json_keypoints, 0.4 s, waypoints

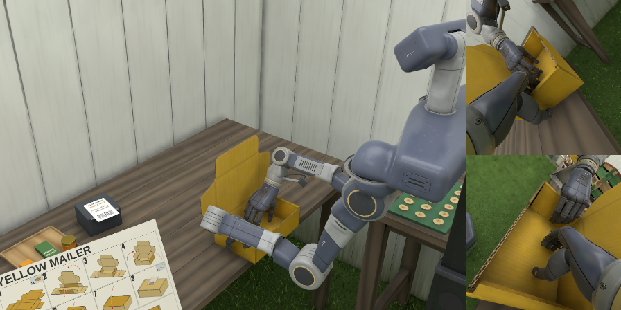R 528 -38 817, 2 0 -100, 6 100 0, 54, tips 15 12 124, 21 81 125, 4 82 125, -13 82 122, -28 85 109. L 529 116 829, 25 -12 -96, 4 99 -11, 39, tips 15 -21 124, 21 -76 125, 4 -74 125, -12 -72 122, -27 -73 109. Base. Camera -273 1141 1904, 54 -68 -50, -78 -62 0
{"right": {"points": [525.5, -38.5, 937.3, 525.6, -75.1, 817.1, 530.2, -1.1, 817.5], "thumb": [14.7, 12.2, 124.3], "index": [20.8, 81.1, 125.4], "middle": [3.8, 81.6, 125.4], "ring": [-12.7, 82.3, 121.7], "little": [-27.9, 84.5, 108.8]}, "left": {"points": [498.8, 130.4, 943.9, 530.3, 145.7, 825.4, 528.2, 87.3, 831.9], "thumb": [15.5, -21.2, 123.9], "index": [20.8, -75.8, 125.1], "middle": [3.8, -74.1, 125.1], "ring": [-12.4, -71.5, 121.8], "little": [-27.5, -73.2, 109.5]}, "base": [0.0, 0.0, 0.000]}

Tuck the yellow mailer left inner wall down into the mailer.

{"right": {"points": [520.7, -41.5, 913.9, 518.1, -80.6, 794.1, 523.4, -3.2, 793.8], "thumb": [22.1, 10.2, 125.0], "index": [20.8, 83.1, 126.4], "middle": [3.3, 82.3, 125.3], "ring": [-12.7, 82.4, 121.7], "little": [-27.9, 84.7, 108.8]}, "left": {"points": [507.2, 116.1, 937.2, 532.7, 143.1, 819.7, 532.4, 87.5, 820.0], "thumb": [14.8, -21.8, 123.9], "index": [20.4, -72.6, 125.0], "middle": [3.9, -71.4, 124.7], "ring": [-12.4, -71.4, 121.8], "little": [-27.6, -73.5, 109.5]}, "base": [0.1, 0.1, 0.001]}
